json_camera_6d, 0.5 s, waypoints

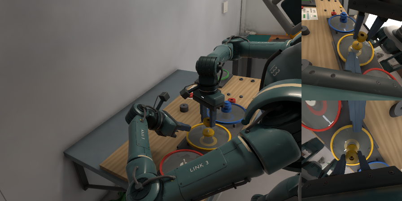R 205 72 874, 12 87 49, -49 -37 79, 34. L 129 97 876, 82 24 51, 40 40 -82, 0. Base. Camera 1478, -12 -87 -48
{"right": {"position": [0.205, 0.072, 0.874], "rotation": [-0.864, 0.330, -0.380, -0.490, -0.375, 0.787], "gripper": 0.034}, "left": {"position": [0.129, 0.097, 0.876], "rotation": [0.400, -0.886, -0.233, 0.401, 0.398, -0.825], "gripper": 0.000}, "base": [0.000, 0.000, 0.000]}

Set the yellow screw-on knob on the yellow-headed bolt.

{"right": {"position": [0.207, 0.087, 0.883], "rotation": [-0.666, 0.429, -0.610, -0.737, -0.253, 0.627], "gripper": 0.000}, "left": {"position": [0.129, 0.097, 0.876], "rotation": [0.400, -0.886, -0.233, 0.401, 0.398, -0.825], "gripper": 0.000}, "base": [0.000, 0.000, 0.000]}
